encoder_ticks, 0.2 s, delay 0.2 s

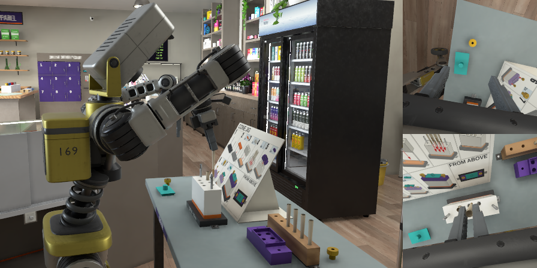R joints 124 8 -102 104 -75 80 -79, 385 25 236, 29 -5 -96, -16 -99 1, 11. L joints 100 82 -80 114 100 -107 -66, 350 379 222, 0 0 -100, 99 -16 0, 72. Torso joints 423. Base. Camera -147 -1109 479, 39 91 -16, 92 -40 1
3462,2143,883,3230,1194,2956,1145,11,3186,2977,1137,3342,3182,826,1301,72,423,0,0,2048

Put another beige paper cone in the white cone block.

3454,2121,883,3225,1188,2948,1163,10,3186,2977,1137,3342,3182,827,1300,72,423,0,0,2048
